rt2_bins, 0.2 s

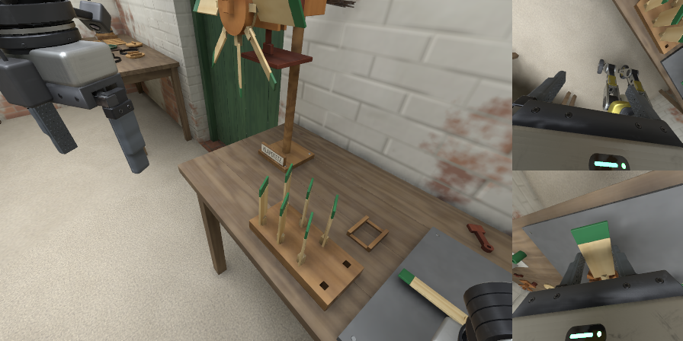R 261 -248 89, -7 -33 -94, 55 77 -32, 50. L 278 293 376, 0 0 -100, 0 -100 0, 110. Base. Camera 121 29 539, 73 26 -63, 34 -94 0

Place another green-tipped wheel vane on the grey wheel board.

0 119 112 120 106 135 140 163 128 128 128 128 128 128 0 128 128 128
